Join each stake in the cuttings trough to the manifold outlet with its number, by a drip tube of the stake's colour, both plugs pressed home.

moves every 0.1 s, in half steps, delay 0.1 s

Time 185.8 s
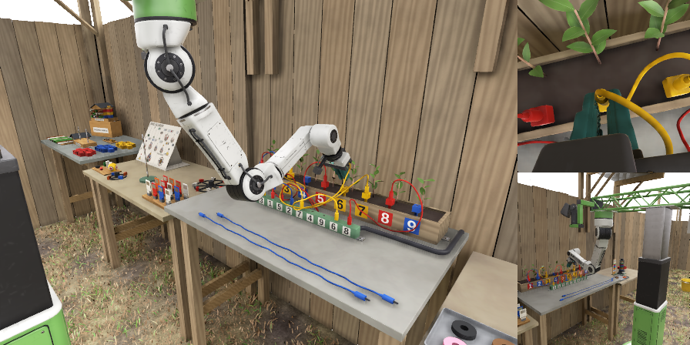C518 R580598534545579542568500427012e488578463

R500516500
R500518500502500499500
R498518500
R499524498500500500500
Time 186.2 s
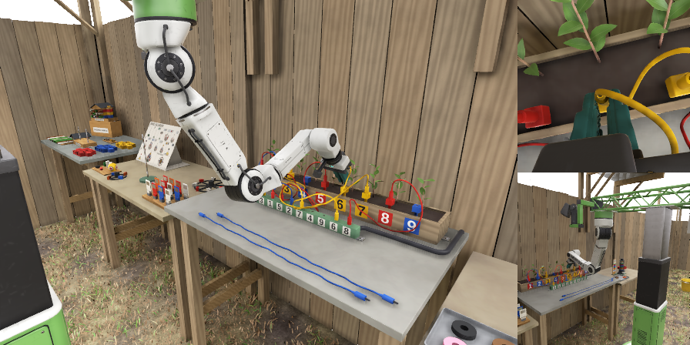C518 R581601535546578542568500427012e487578462

R499530498498500501500
R499536498497500503500
R499540496497500505500
R497540497
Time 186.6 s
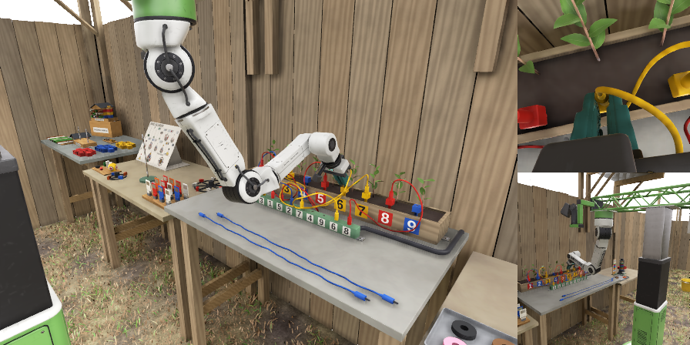C518 R581604535547577543568499427012e486579462

R492534498
R495534497
R497536497
hold
